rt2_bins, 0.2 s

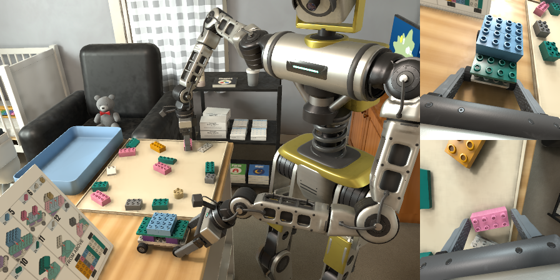R 124 -537 28, 0 0 -100, -56 -83 0, 77. L 438 -107 22, 51 -57 -64, -75 -66 0, 89. Base. Camera 787 502 686, -53 -71 -47, -78 62 -6

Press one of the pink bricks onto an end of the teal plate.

0 128 128 128 128 128 128 168 128 128 128 128 128 128 93 128 128 128
